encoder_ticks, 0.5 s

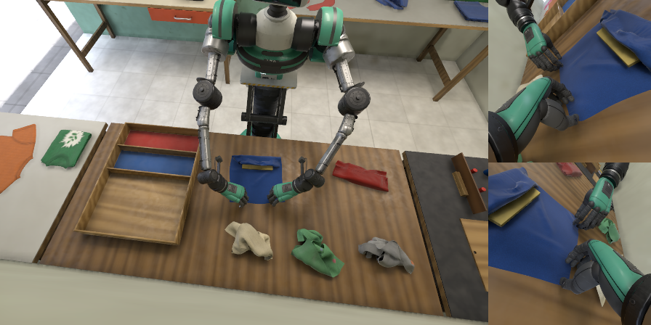R joints 69 9 -75 23 110 -64 -91, 604 -87 16, 6 1 -100, 4 100 1, 32, tips 15 21 125, 21 69 125, 4 68 126, -12 70 122, -28 72 109. L joints 73 27 -96 54 123 -45 -74, 579 98 16, 8 -2 -100, -19 98 -4, 30, tips 15 -23 125, 21 -67 126, 4 -69 125, -13 -71 121, -28 -72 109. Torso joints 312. Base. Camera 931 -22 962, -47 -5 -88, -12 99 1
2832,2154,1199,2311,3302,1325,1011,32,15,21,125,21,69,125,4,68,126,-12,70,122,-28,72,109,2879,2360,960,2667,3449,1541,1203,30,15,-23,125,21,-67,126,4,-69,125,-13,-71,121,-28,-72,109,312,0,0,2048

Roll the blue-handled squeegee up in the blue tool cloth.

2829,2141,1202,2300,3301,1329,1009,12,15,32,125,21,59,125,4,56,126,-12,60,122,-28,62,109,2877,2348,961,2660,3446,1543,1208,10,15,-33,124,21,-54,125,4,-59,125,-13,-63,121,-28,-61,109,312,0,0,2048
